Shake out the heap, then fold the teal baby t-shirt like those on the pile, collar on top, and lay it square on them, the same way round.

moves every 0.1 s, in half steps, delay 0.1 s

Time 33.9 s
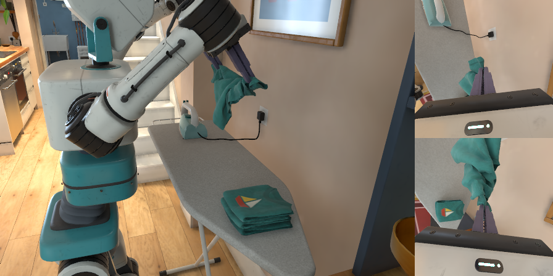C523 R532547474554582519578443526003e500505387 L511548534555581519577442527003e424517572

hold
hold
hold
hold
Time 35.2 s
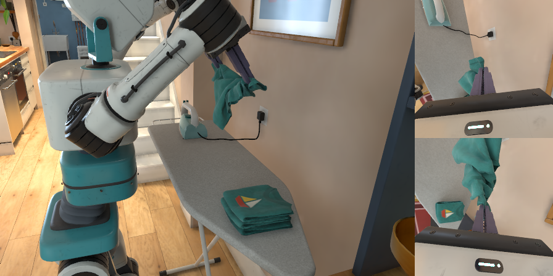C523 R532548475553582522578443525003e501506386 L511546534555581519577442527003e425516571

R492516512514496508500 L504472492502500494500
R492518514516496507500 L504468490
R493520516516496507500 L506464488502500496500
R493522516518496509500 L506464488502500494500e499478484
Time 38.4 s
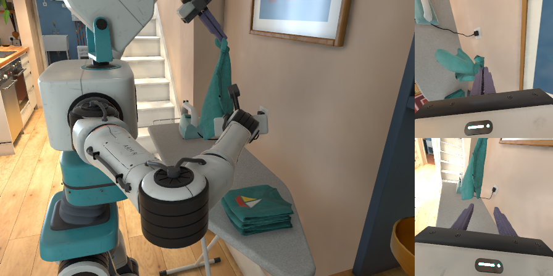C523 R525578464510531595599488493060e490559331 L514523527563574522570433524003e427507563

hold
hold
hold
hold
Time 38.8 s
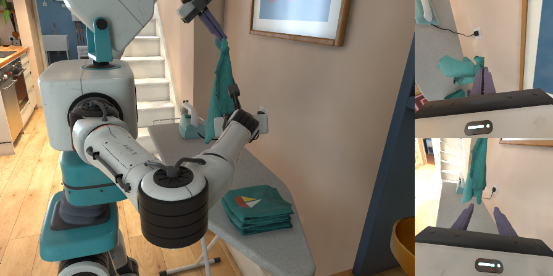C523 R525578464510531595599488493060e490559331 L514523527563574522570433524003e427507563

hold
hold
hold
hold
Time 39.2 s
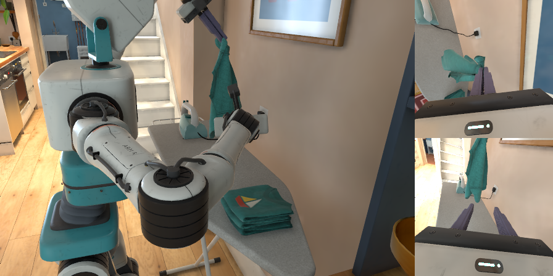C523 R525578464510531595599488493060e490559331 L514523527563574522570433524003e427507563

hold
hold
hold
hold
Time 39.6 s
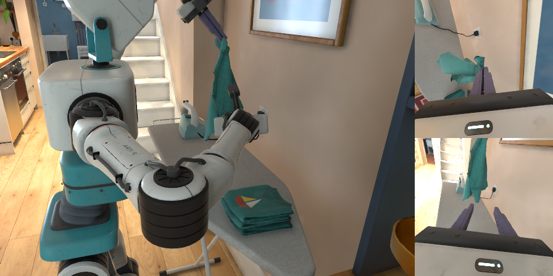C523 R525578464510531595599488493060e490559331 L514523527563574522570433524003e427507563

hold
hold
hold
hold
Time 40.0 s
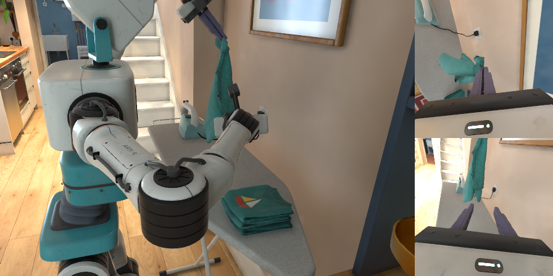C523 R525578464510531595599488493060e490559331 L514523527563574522570433524003e427507563

hold
hold
hold
hold
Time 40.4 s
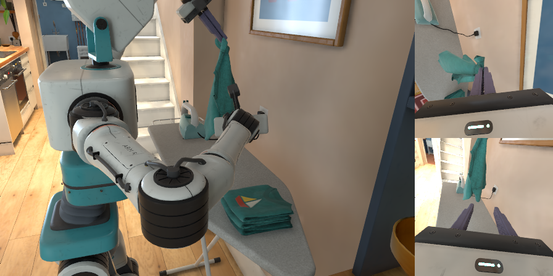C523 R525578464510531595599488493060e490559331 L514523527563574522570433524003e427507563

hold
hold
hold
hold
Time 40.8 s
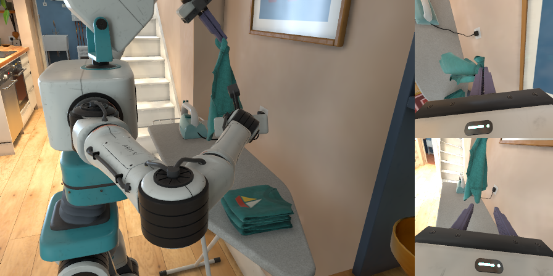C523 R525578464510531595599488493060e490559331 L514523527563574522570433524003e427507563

hold
hold
hold
hold
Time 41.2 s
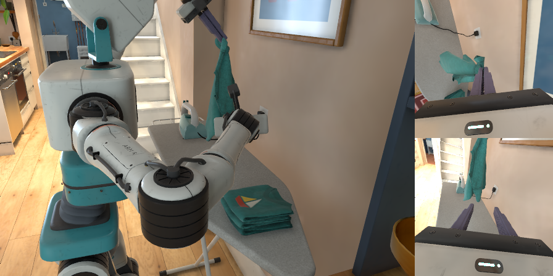C523 R525578464510531595599488493060e490559331 L514523527563574522570433524003e427507563

hold
hold
hold
hold
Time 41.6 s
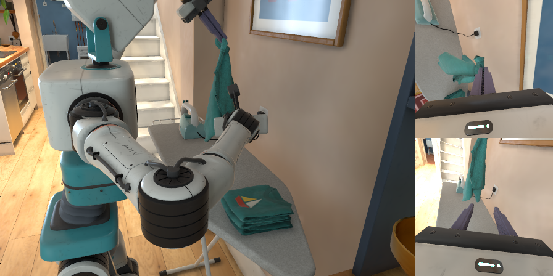C523 R525578464510531595599488493060e490559331 L514523527563574522570433524003e427507563

hold
hold
hold
hold
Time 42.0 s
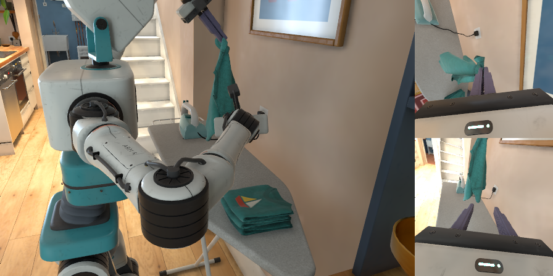C523 R525578464510531595599488493060e490559331 L514523527563574522570433524003e427507563

hold
hold
hold
hold
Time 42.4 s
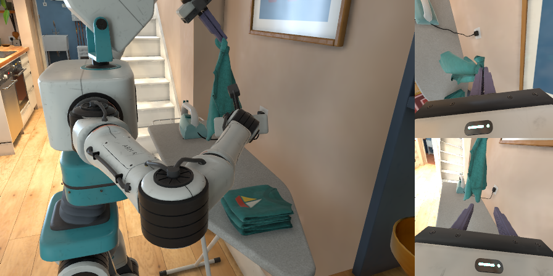C523 R525578464510531595599488493060e490559331 L514523527563574522570433524003e427507563

hold
hold
hold
hold
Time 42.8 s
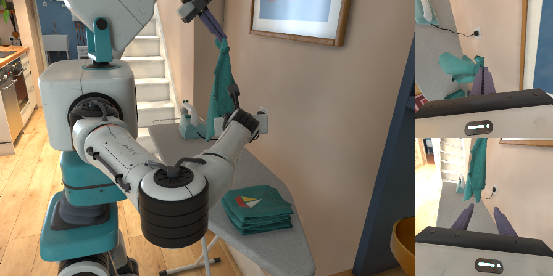C523 R525578464510531595599488493060e490559331 L514523527563574522570433524003e427507563

hold
hold
hold
hold
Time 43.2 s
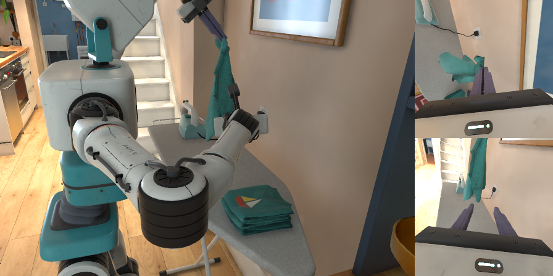C523 R525578464510531595599488493060e490559331 L514523527563574522570433524003e427507563

hold
hold
hold
R500502504502500500497 L500500500500498500500
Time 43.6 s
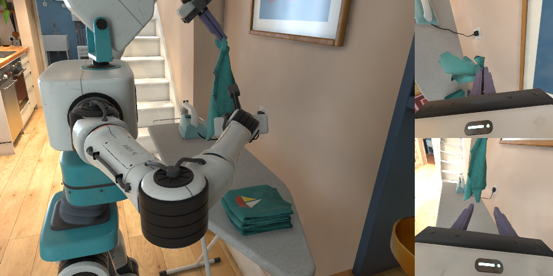C523 R525578464510531595599488493060e490559331 L514523527563574522570433524003e427507563

R498504506502500502496 L500500500500496500500
R498506512502502502500 L502498500500494500500
R499508518502504500496 L502498502500494500500
R497510522504504500500 L502500502500492500500
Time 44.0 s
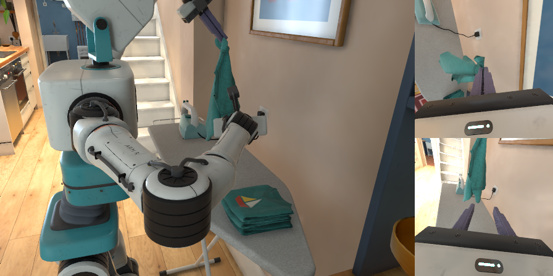C523 R525580467511529595599489492055e492559332 L514523527562575524569433527003e428506562

R497512526504504502500e519488515 L502500502500488500500e504496496
R497514528504506502500e521482517 L502498500500488500500e504486486
R497514526504506502500e523486519 L502498500500488500500
R495514526504504502497e519502517 L500500500500488498500e504494492
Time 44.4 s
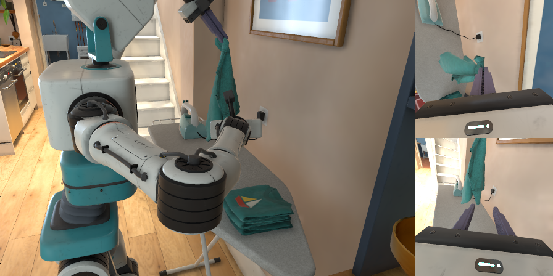C523 R524583474515526595599490487052e496557336 L514523527559575530566433534003e429503559

R495512526504504502500e519526517 L502500500500488498500e504500498
R495512528506504502500e515550516 L502500500500488500500
R497514528506506502500e513564520 L502500500500488502500
R497516534506508502500 L502500500502486500500
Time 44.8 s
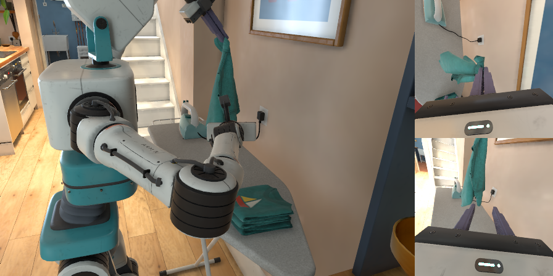C523 R523586480518522596598492483052e500566340 L515523527556575535563433540003e431502556

R495518540508508502496 L502500502502482500500
R495520542508508502500 L504500502500482500500
R497520542508510502500 L504500500500482500500e507486476
R495518542508510502500e492592548 L502500500500482498500
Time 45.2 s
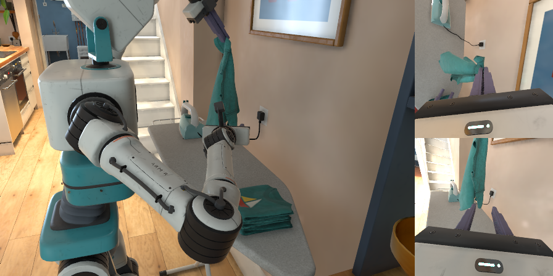C523 R522590489523518596597495478048e502585349 L515524527552575542558433547003e434499551

R495518538508508502497e482590549 L500498500500482498500
R495518536506508502500e476584547 L502498502500484500500
R495518534506506502500e474576547 L502500502500486500500
R495516532506506502500e469568545 L502502502500486500500
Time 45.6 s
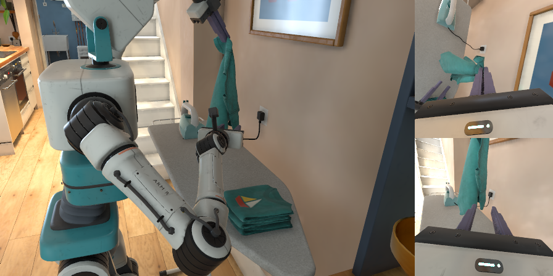C523 R521593497528513595596498472045e497603360 L516523527546574548552433554003e436497547

R497514528504506502497e469558541 L502500500500488500500
R497510522504504502500e473546535 L502500500500490500500
R497508516e477534527 L502500500500492500500
R498506512502502500500e481524519
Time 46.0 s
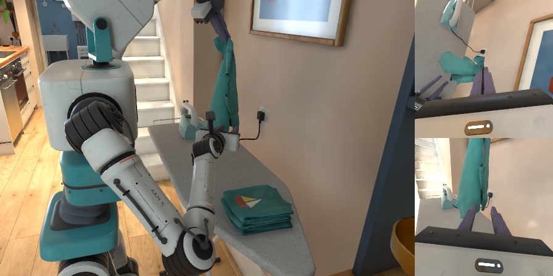C523 R520596502531511595595500469042e491614368 L516523527542574552547433557003e438496544

R498502508502502500500e486516512 L500500500500498500500
hold
R500500500500500500497
hold
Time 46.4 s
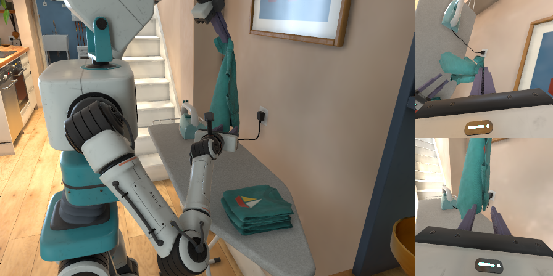C523 R520596503532510594595500468042e489616369 L516523527542574552547433558003e438496543

hold
hold
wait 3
R502500504
R504500508500500500496e494510512
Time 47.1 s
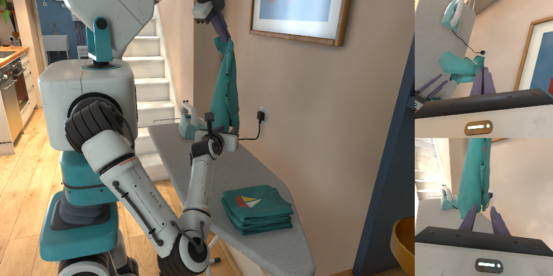C523 R520596503532510594595500468039e490616369 L516523527542574552547433558003e438496543

R504502514e493514520
R507502518500500500494e495514524
R511502522e493514530
R511504526500502500497e489516536
